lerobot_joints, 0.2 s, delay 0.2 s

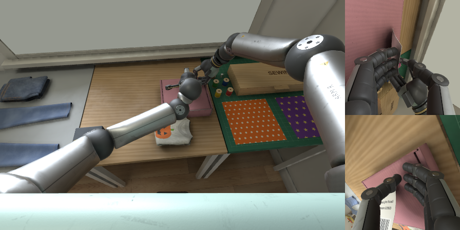R joints 89 16 -130 47 -28 35 -103, 753 -140 87, 19 42 -89, -36 -81 -46, 2, tips 0 -11 145, 23 9 147, 0 9 147, -23 10 147. L joints 40 4 -68 87 36 -73 -142, 672 -71 161, 80 -4 -60, 60 11 80, 19, tips 0 19 145, 23 -18 147, 0 -18 147, -23 -18 146. Torso joints 750. Base. Head 0 57. Camera 126 -1 702, 54 0 -84, 0 -100 0
{"right_j1.pos": 89.0, "right_j2.pos": 16.4, "right_j3.pos": -129.7, "right_j4.pos": 46.5, "right_j5.pos": -28.0, "right_j6.pos": 34.7, "right_j7.pos": -102.5, "right_grip.pos": 2, "right_thumb_x.pos": 0.0, "right_thumb_y.pos": -10.7, "right_thumb_z.pos": 144.7, "right_index_x.pos": 23.0, "right_index_y.pos": 9.4, "right_index_z.pos": 146.8, "right_middle_x.pos": 0.0, "right_middle_y.pos": 9.2, "right_middle_z.pos": 146.7, "right_ring_x.pos": -23.0, "right_ring_y.pos": 9.5, "right_ring_z.pos": 146.8, "left_j1.pos": 40.2, "left_j2.pos": 4.3, "left_j3.pos": -68.0, "left_j4.pos": 87.1, "left_j5.pos": 36.2, "left_j6.pos": -73.0, "left_j7.pos": -141.5, "left_grip.pos": 15, "left_thumb_x.pos": 0.0, "left_thumb_y.pos": 19.1, "left_thumb_z.pos": 145.0, "left_index_x.pos": 23.0, "left_index_y.pos": -17.7, "left_index_z.pos": 146.6, "left_middle_x.pos": 0.0, "left_middle_y.pos": -17.8, "left_middle_z.pos": 146.6, "left_ring_x.pos": -23.0, "left_ring_y.pos": -17.9, "left_ring_z.pos": 146.5, "t1.pos": 749.7, "forward.pos": 0.0, "left.pos": 0.0, "turn_left.pos": 0.0, "pan.pos": -0.1, "tilt.pos": 57.2}

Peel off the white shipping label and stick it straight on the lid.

{"right_j1.pos": 89.0, "right_j2.pos": 16.4, "right_j3.pos": -129.7, "right_j4.pos": 46.5, "right_j5.pos": -28.0, "right_j6.pos": 34.7, "right_j7.pos": -102.5, "right_grip.pos": 2, "right_thumb_x.pos": 0.0, "right_thumb_y.pos": -11.6, "right_thumb_z.pos": 145.1, "right_index_x.pos": 23.0, "right_index_y.pos": 9.4, "right_index_z.pos": 146.0, "right_middle_x.pos": 0.0, "right_middle_y.pos": 9.2, "right_middle_z.pos": 146.8, "right_ring_x.pos": -23.0, "right_ring_y.pos": 9.9, "right_ring_z.pos": 147.0, "left_j1.pos": 40.2, "left_j2.pos": 4.5, "left_j3.pos": -68.4, "left_j4.pos": 87.1, "left_j5.pos": 36.5, "left_j6.pos": -72.7, "left_j7.pos": -141.4, "left_grip.pos": 16, "left_thumb_x.pos": 0.0, "left_thumb_y.pos": 19.8, "left_thumb_z.pos": 145.4, "left_index_x.pos": 23.0, "left_index_y.pos": -18.5, "left_index_z.pos": 147.1, "left_middle_x.pos": 0.0, "left_middle_y.pos": -18.1, "left_middle_z.pos": 146.5, "left_ring_x.pos": -23.0, "left_ring_y.pos": -17.7, "left_ring_z.pos": 146.7, "t1.pos": 749.7, "forward.pos": 0.0, "left.pos": 0.1, "turn_left.pos": 0.0, "pan.pos": -0.1, "tilt.pos": 57.2}
